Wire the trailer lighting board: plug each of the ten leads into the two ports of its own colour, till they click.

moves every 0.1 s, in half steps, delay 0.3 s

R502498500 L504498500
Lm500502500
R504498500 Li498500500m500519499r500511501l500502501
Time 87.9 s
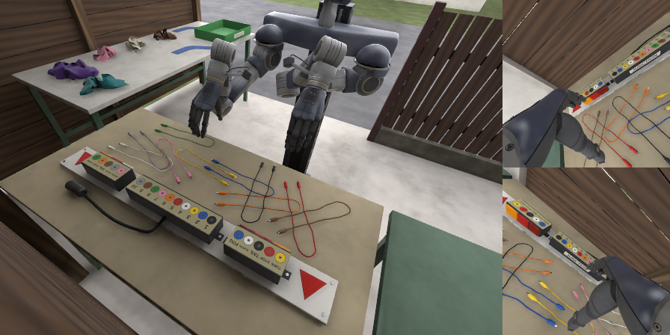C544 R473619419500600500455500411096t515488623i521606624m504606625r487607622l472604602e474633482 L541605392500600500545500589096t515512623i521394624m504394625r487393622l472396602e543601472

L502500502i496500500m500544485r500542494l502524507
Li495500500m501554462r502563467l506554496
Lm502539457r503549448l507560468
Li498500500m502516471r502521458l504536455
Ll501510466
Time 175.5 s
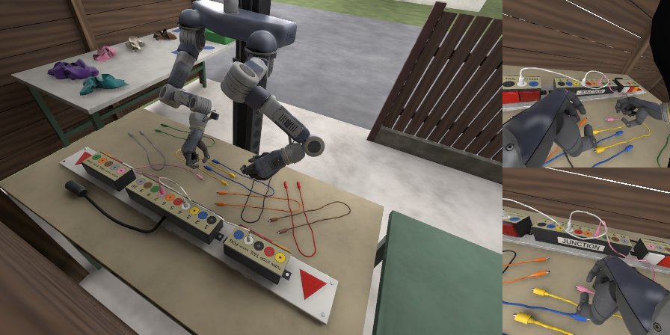C544 R462666415535589472437500422011t517529606i518566608m506544575r490540566l478539560e413642511 L504643398433557547558500582012t518472606i517434608m507457574r490460566l479461559e496579422

hold
hold
hold
hold
R496500504 L498498504
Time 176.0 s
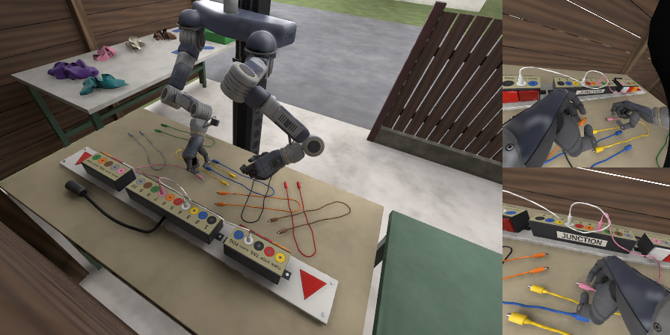C544 R461670414535589471437500423011t517529606i518566608m506544575r490540566l478539560e414643512 L504643398433557548558500581012t518472606i517434608m507457574r490460566l479461559e496580422

R496500504
R498498504 L500498504
hold
hold
R493512493500502500500
R487524487500506500500
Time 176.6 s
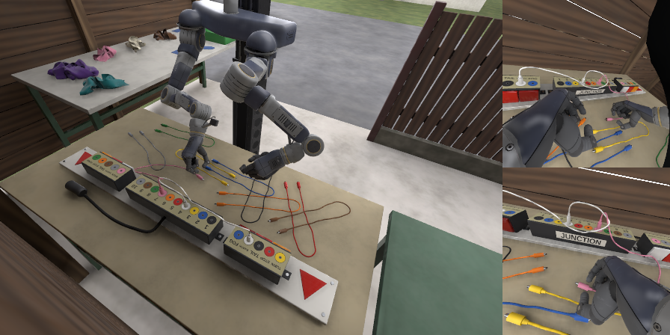C544 R461670415535589471437500423011t517529606i518566608m506544575r490540566l478539560e414644512 L504643398433557548558500581012t518472606i517434608m507457574r490460566l479461559e496580422

R489530487500506500500e504496496
R493532491500504500500e502498498
R496526498e504502500
R498520502500502500500e504504502
R500508502
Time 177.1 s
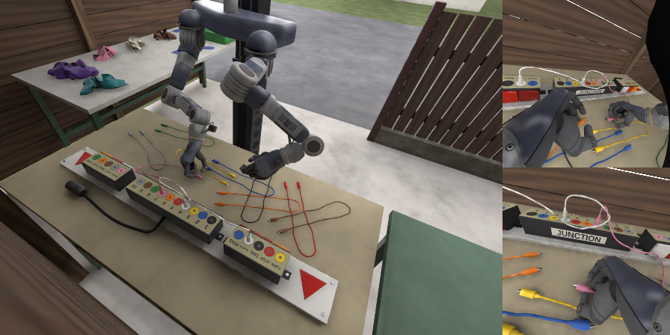C544 R458676412534589471434500425011t517529606i518566608m506544575r490540566l478539560e414643512 L504643398433557548558500581012t518472606i517434608m507457574r490460566l479461559e496579422

hold
hold
Rt500504500i500496500
Ri500495500 L500498502
Rt500504500
Rt500503500i501495500
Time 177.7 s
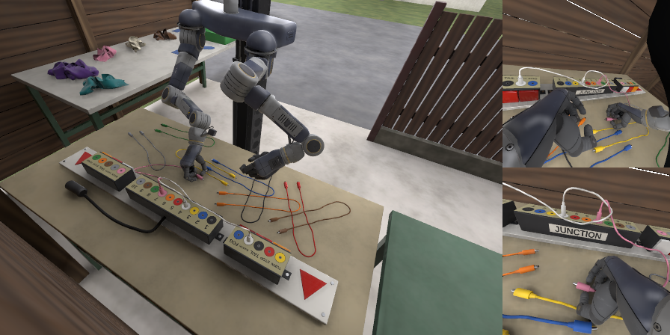C544 R458679411534589470433500425011t517529606i518565608m506544575r490540566l478539560e415644512 L504643398433557548558500581012t518472606i517434608m507457574r490460566l479461559e496580422

Rt500503500i501495500
Rt500503500i501495500
Rt499500500i499500500
Rt500504498i500496498m500500499r500500499l500500499
Rt500509496i501492496m500500497r500500497l501500497
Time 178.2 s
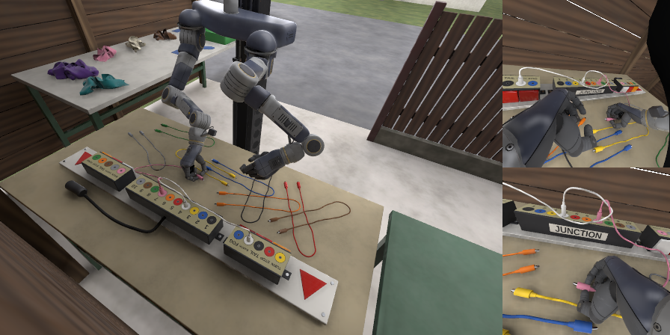C544 R458679411534589470433500425004t518533606i519558608m506544574r490540566l478539560e415644512 L504643398433557548558500581012t518472606i517434608m507457574r490460566l479461559e496579422

Rt501512495i502489494
Rm500500497r500500497l501501497
Ri502489495m500500497r500500497
Rt501511495m500500497r500500497l501500498
Rm500500497r500500497l500500498
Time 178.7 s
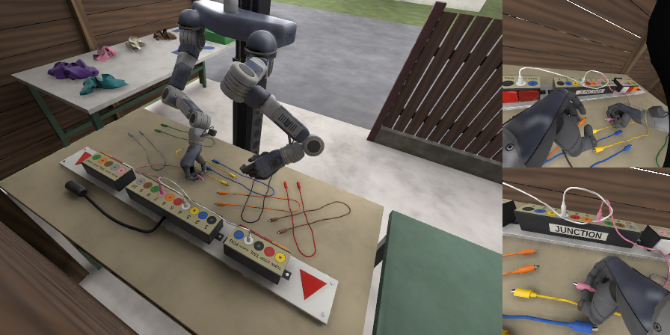C544 R458679411534589470433500425001t518534606i519556607m507544572r490540563l479539557e415644512 L504643398433557548558500581012t518472606i517434608m507457574r490460566l479461559e496579422

hold
R500500504t501512494i502489494m500500497r500501497l500500498
R500476504
R500446502500498502500m500500497l500501498
R498424500505490509500t501508496i502492496m500500497r499501499
R494420501512482515500t500505498i501494498m500501498
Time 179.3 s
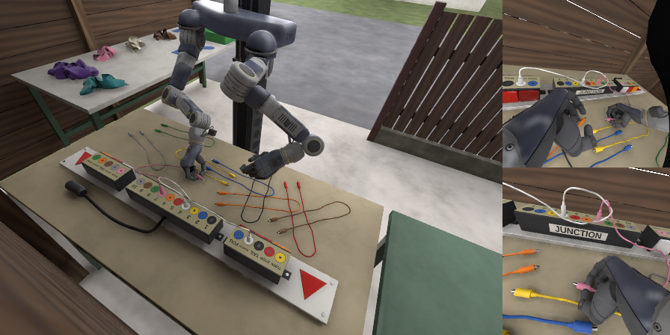C544 R458679411534589470433500426001t518534606i519556607m507544567r490540559l479540553e415644512 L504643398433557548558500581012t518472606i517434608m507457574r490460566l479461559e496579422

R486418498518472524500t500506497r500501499l500501499e485434454
R476420499523464533500t500505498i500494497r500502499
R462432500522460537500t501506497i501493496
R456446501518460538500i501494496
R447460502516460542500
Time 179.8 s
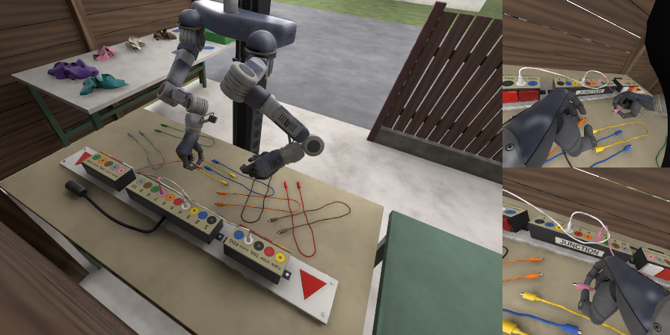C544 R457661411526595481444499417002t518534606i519556609m507545563r490541557l478541551e412634505 L504643398433557548558500581012t518472606i517434608m507457574r490460566l479461559e496579422

R445470502513458544500
R445480504509458543500
R445486506505460543500
R445490506501460544500
R445490506499460544500e458488518
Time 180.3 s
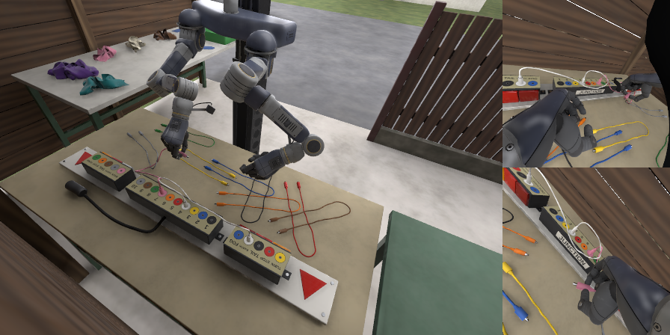C544 R443648412492600502478500402002t518534606i518556608m507545563r490543556l478541551e408619498 L504643398433557548558500581012t518472606i517434608m507457574r490460566l479461559e496579422

R443492508495460544500e451490523
R443492508491458543500
R441492508489458543500
R435492505486460541500
R430494500482460540500
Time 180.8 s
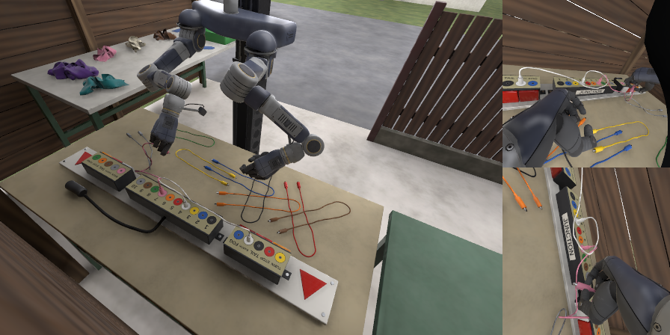C544 R426645412453588492516500401002t518534606i518556608m507545563r490543556l478541551e397615502 L504643398433557548558500581012t518472606i517434608m507457574r490460566l479461559e496579422

R426496496480460538500
R427498484480464532500e452500555
R428500474481470526500e463496544
R430510462486480517500t500505498e482496522
R436522455491490509500t500507497i502493496e498496500
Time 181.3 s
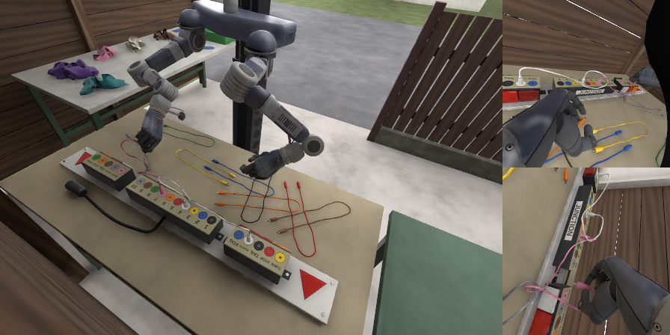C544 R407642411432561458553500415002t518534606i518556608m507545563r490543556l478541551e381618516 L504643398433557548558500581012t518472606i517434608m507457574r490460566l479461559e496579422

R456532463496496504500t500506497e509504489
R477538475t500507497i501492496
R491524489t500506497i500493496
R498508500i500494497
Ri501494497
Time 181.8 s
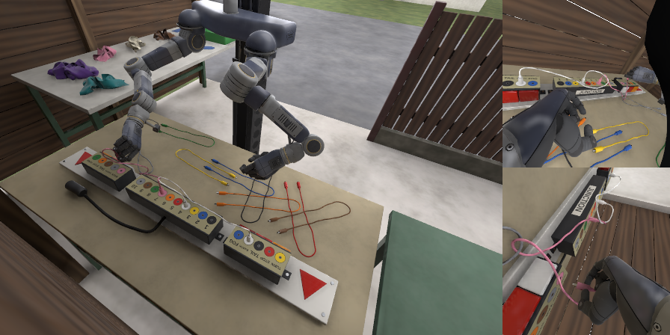C544 R390646400432545442566501424002t517534606i520556608m507545563r490543556l478541551e377617521 L504643398433557548558500581012t518472606i517434608m507457574r490460566l479461559e496580422

hold
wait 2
R502498502
R502496502
R502496502
hold
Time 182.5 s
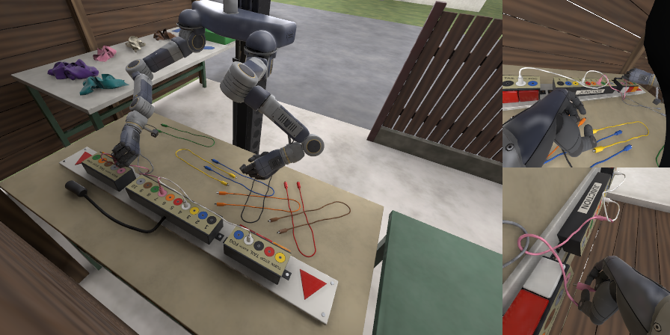C544 R389650398433545442566500425002t517534606i518556608m507545563r490543556l478541551e378619520 L504643398433557548558500581012t518472606i517434608m507457574r490460566l479461559e496580422

hold
hold
R502508504492500497500
R504516504484500496500
R504514504486500497500
R502508504
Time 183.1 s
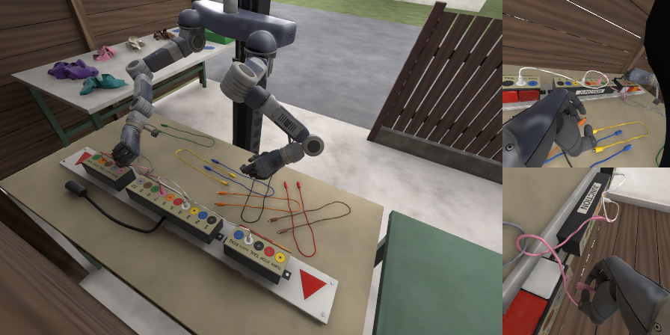C544 R389649398433545442566500425002t517534606i518556608m507545563r490543556l478541551e379619520 L504643398433557548558500581012t518472606i517434608m507457574r490460566l479461559e496580422

R500506504
R500506504
R500506502
R500508502502500498500
R502508502509498491500
